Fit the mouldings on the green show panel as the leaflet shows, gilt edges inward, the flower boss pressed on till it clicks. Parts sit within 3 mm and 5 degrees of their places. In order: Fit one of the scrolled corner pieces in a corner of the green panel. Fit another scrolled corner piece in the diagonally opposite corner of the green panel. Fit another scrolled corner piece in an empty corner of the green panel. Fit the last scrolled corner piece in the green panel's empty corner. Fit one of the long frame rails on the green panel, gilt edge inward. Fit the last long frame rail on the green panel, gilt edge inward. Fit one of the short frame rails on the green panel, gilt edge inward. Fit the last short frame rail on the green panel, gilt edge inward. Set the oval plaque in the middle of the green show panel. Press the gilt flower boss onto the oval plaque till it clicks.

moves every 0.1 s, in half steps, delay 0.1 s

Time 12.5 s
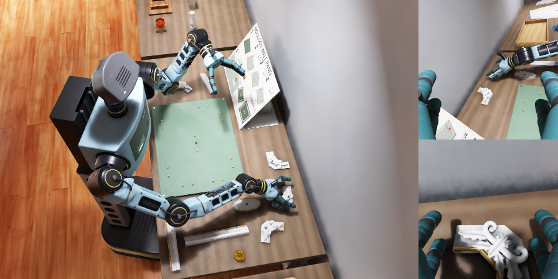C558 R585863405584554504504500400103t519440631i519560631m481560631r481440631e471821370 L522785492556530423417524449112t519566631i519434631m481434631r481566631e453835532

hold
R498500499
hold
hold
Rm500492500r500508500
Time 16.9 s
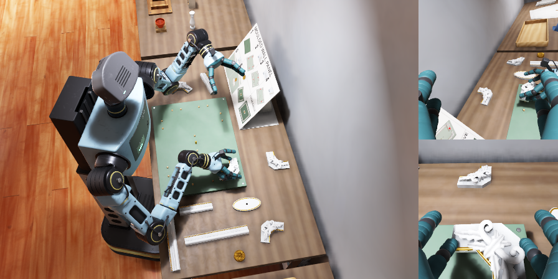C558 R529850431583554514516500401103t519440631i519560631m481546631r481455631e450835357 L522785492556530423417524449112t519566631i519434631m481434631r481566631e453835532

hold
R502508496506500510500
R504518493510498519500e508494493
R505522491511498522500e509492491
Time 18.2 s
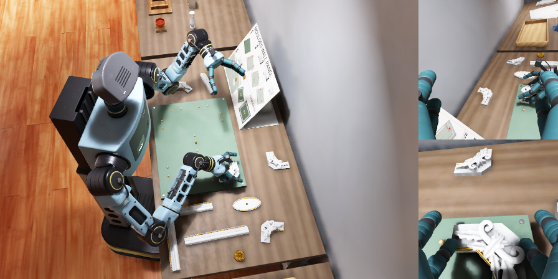C558 R530856430575563518517508402103t519440631i519560631m481546631r481455631e450834355 L522785492556530423417524449112t519566631i519434631m481434631r481566631e453835532

R496514498
R498514499
R498512499
R498510499
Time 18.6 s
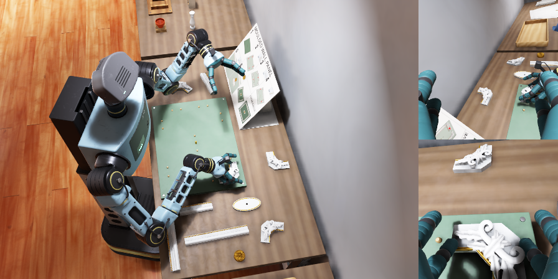C558 R530858430575563518517508402103t519440631i519560631m481546631r481455631e450835355 L522785492556530423417524449112t519566631i519434631m481434631r481566631e453835532

hold
hold
hold
hold
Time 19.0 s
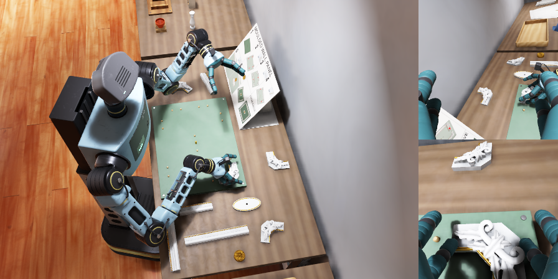C558 R530859430575563518517508402103t519440631i519560631m481546631r481454631e449835355 L522785492556530423417524449112t519566631i519434631m481434631r481566631e453835532

Rm500501500r500499500
Rm500501500r500501500
Rt500498500i500502500m500502500r500498500
Rt500495500i500505500m500504500r500496500
R498492499t500498500i500502500
R498484499t500502500i500498500r500496500
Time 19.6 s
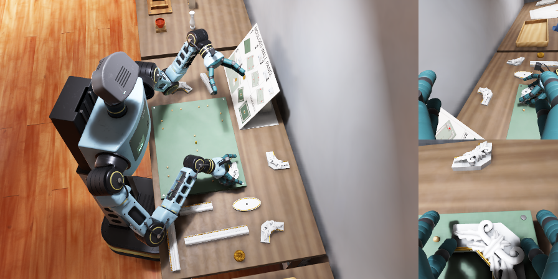C558 R530859430575563518517508402111t519437631i519563631m481549631r481452631e449835355 L522785492556530423417524449112t519566631i519434631m481434631r481566631e453835532

R498470499i500496500m500503500r500496500
R499458497m500510500r500489500
R503450490501498498500t500501500e516486491
R509450480501496498500m500507500r500493500e518480480
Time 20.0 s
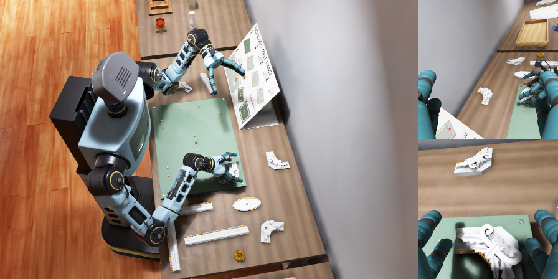C558 R530853430575563519517508402103t519440631i519559631m481557631r481443631e451834355 L522785492556530423417524449112t519566631i519434631m481434631r481566631e453835532

R522458459499490497500
R534470437497486496500
R550484411498478495500
R559496393498474492500
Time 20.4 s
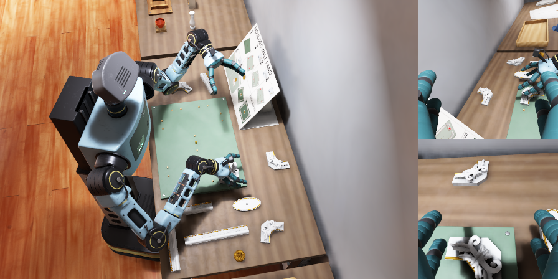C558 R535848422575562524525507403103t519440631i519559631m481560631r481440631e452829347 L522785492556530423417524449112t519566631i519434631m481434631r481566631e453835532

R566502381498470492500e484438407
R569504376498470490500e487430414
R572502373498470490500
R572502373500470491500
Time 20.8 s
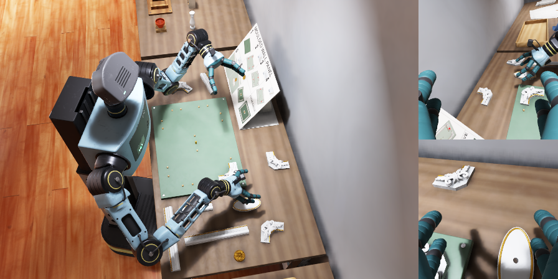C558 R547849403572559536542504409103t519440631i519559631m481560631r481440631e449819332 L522785492556530423417524449112t519566631i519434631m481434631r481566631e453835532

R571502372500470491500
R570502374500472491500
R566500381501476489500
R557498397500478491500
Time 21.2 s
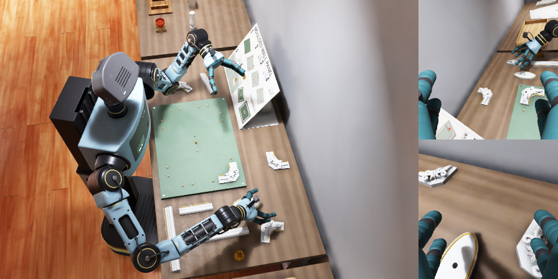C558 R558850382567557547556502417103t519440631i519559631m481560631r481440631e451809327 L522785492556530423418524449112t519566631i519434631m481434631r481566631e453835532

R543498423502482492500
R528498452501488494500
R513498475
hold
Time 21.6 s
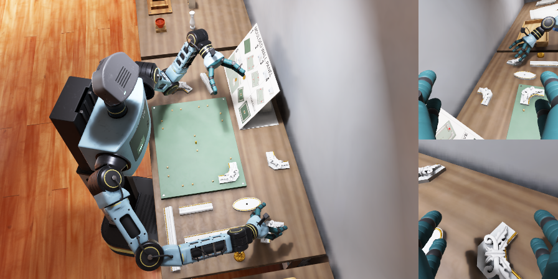C558 R565850372565554553563500422103t519440631i519559631m481560631r481440631e454810329 L522785492556530423417524449112t519566631i519434631m481434631r481566631e453835532

hold
R498500499
hold
R498500499500498500500
R497498501
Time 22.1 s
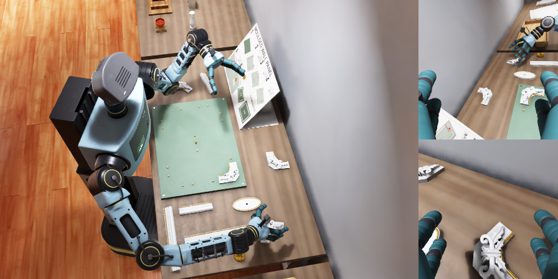C558 R565850372565554553563500422103t519440631i519559631m481560631r481440631e454810329 L522785492556530423417524449112t519566631i519434631m481434631r481566631e453835532

hold
hold
R497508501t500512500i500488500m500487500r500512500
R497518501500502500500
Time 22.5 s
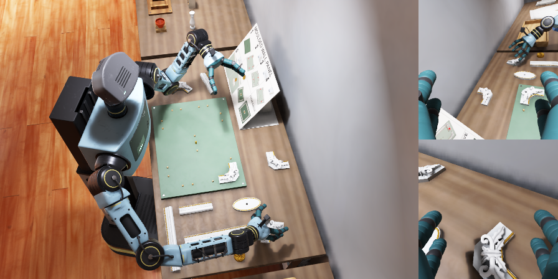C558 R565850372565554554564500423098t519443631i519557631m481558631r481442631e454810329 L522785492556530423417524449112t519566631i519434631m481434631r481566631e453835532

R497530501t500512500i500489500m500488500r500512500
R497538501t500504501m500494501r500506501
R499542502t500517500i500475499m500475499r500525499
R497546501t500505500i500493500m500492500r500508500
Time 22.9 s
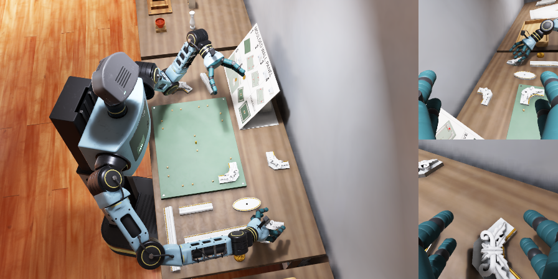C558 R565856372565554553563500422070t519457632i519543632m481542632r481457632e454813331 L522785492556530423417524449112t519566631i519434631m481434631r481566631e453835532

R497542501t500517497i500476496m500475496r500524496
R497538501t500493500i500509500m500510500r500491500
R497530501t500492500i500511500m500512500
R497520501m500516501
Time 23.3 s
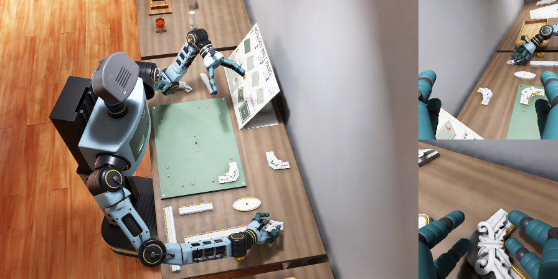C558 R565863372565554553563500422061t519460631i519537631m481537631r481463631e454816333 L522785492556530423417524449112t519566631i519434631m481434631r481566631e453835532

Rm500508500
R498504499m500503500
hold
hold
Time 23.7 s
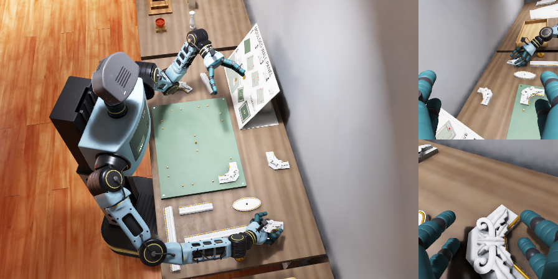C558 R565864372565554553563500422072t519456631i519544631m481544631r481456632e454816334 L522785492556530423417524449112t519566631i519434631m481434631r481566631e453835532

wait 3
R497498501
hold
hold
R499490502
R499480502
R497464501
R498450499
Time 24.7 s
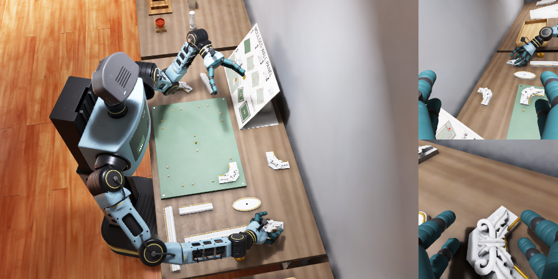C558 R565863372565554553563500422072t519456631i519544631m481544631r481456632e454815333 L522785492556530423417524449112t519566631i519434631m481434631r481566631e453835532

R498442499
R498440499e500470479
R497450501
R497460501
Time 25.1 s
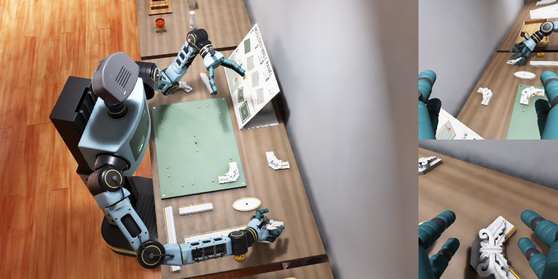C558 R565854372566554553563500422072t519456631i519544631m481544631r481456632e454811330 L522785492556530423417524449112t519566631i519434631m481434631r481566631e453835532

R497474501
hold
hold
hold
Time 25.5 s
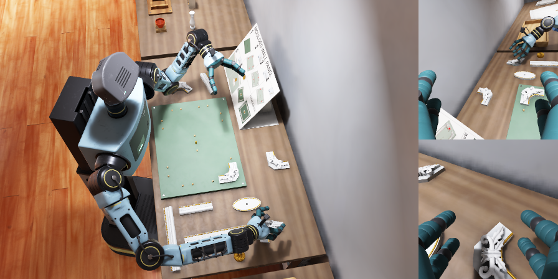C558 R564850372565554553563500422072t519456631i519544631m481544631r481456632e454809329 L522785492556530423417524449112t519566631i519434631m481434631r481566631e453835532

hold
R498508499
R498518499
R497532501500502500500
R497540501
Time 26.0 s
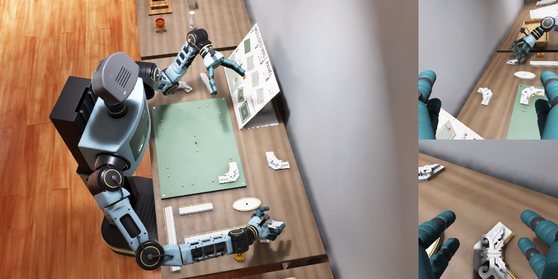C558 R565852372565554553563500422072t519456631i519544631m481544631r481456632e454811329 L522785492556530423417524449112t519566631i519434631m481434631r481566631e453835532

R497544501
R497546501
R496544498
R497538501
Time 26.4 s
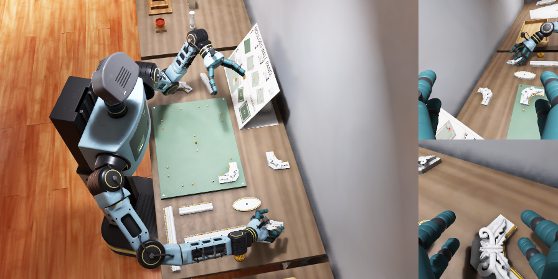C558 R564859372566554553562500422072t519456631i519544631m481544631r481456632e454814332 L522785492556530423417524449112t519566631i519434631m481434631r481566631e453835532

R497530501498500499500
R497520501
R498510499
hold
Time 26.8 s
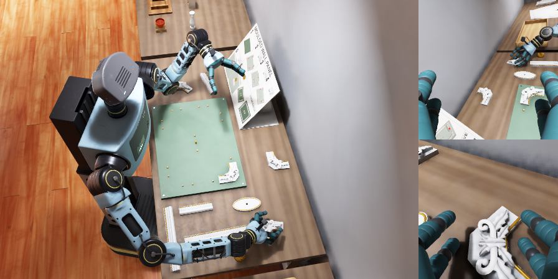C558 R564864372566554552562500422072t519456631i519544631m481544631r481456632e454816334 L522785492556530423417524449112t519566631i519434631m481434631r481566631e453835532

hold
hold
Rm500491500r500508500
Rm500483500r500517500
hold
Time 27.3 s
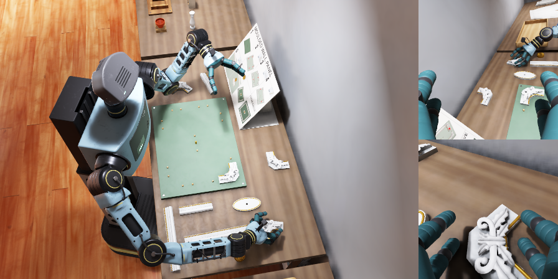C558 R564864372566554552562500422072t519456631i519544631m481540632r481460632e454816334 L522785492556530423417524449112t519566631i519434631m481434631r481566631e453835532

Rr500510499
Rm500494499r500507499
Rm500490498r500510498
Rm500487497r500513497
Rm500483496r500516496
Rm500481496r500518496
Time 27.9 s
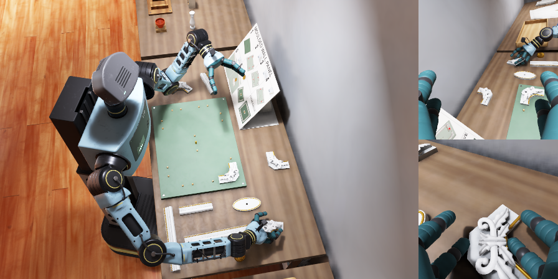C558 R564864372566554552562500422072t519456631i519544631m481530631r481470631e454816334 L522785492556530423417524449112t519566631i519434631m481434631r481566631e453835532

Rm500481495r500519495
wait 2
R497488501
R497476501
R497458501
R497442501
R494432508e496466473
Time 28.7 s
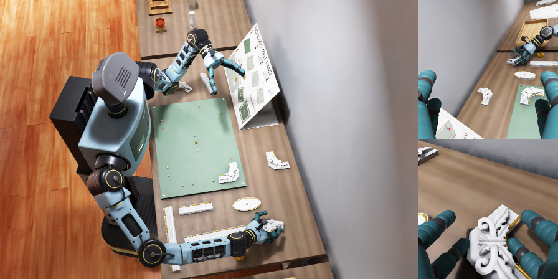C558 R564860372566554552562500422072t519456631i519544631m481530631r481470631e454814332 L522785492556530423417524449112t519566631i519434631m481434631r481566631e453835532

R486430518500504500500
R475440539500508500500
R459454560500512500500
R442474587500516500500
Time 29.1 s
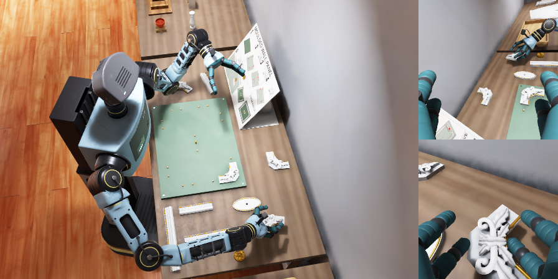C558 R562850376567554550560499420072t519456631i519544631m481530631r481470631e452808326 L522785492556530423417524449112t519566631i519434631m481434631r481566631e453835532

R429486607503520499500
R422494620503522499500
R423496622503524499500
R424496620501526498500
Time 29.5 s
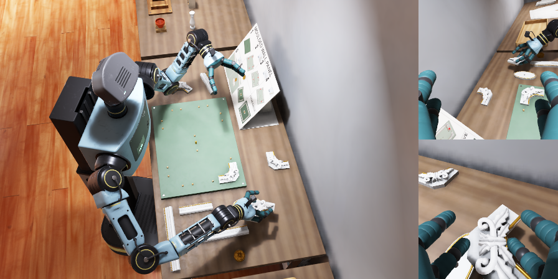C558 R551848393572555542551499414072t519456631i519544631m481530631r481470631e448813327 L522785492556530423417524449112t519566631i519434631m481434631r481566631e453835532

R426496617501526498500
R424494616502528496500
R424494616502526496500
R429496607501524498500
